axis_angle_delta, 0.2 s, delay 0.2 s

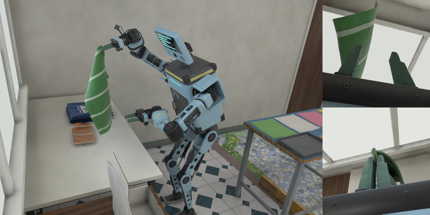R 642 -17 1448, 94 1 -34, -1 -100 -3, 4. L 498 30 992, 100 0 -9, 0 100 -1, 50. Base. Camera 986 1505 1769, -40 -82 -40, -91 42 6

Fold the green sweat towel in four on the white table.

right position: 0.0 0.0 0.0; rotation: -0.79 -0.29 0.54 0.2; gripper: 0.0
left position: 0.0 0.0 0.0
base: 0.0 0.0 0.0
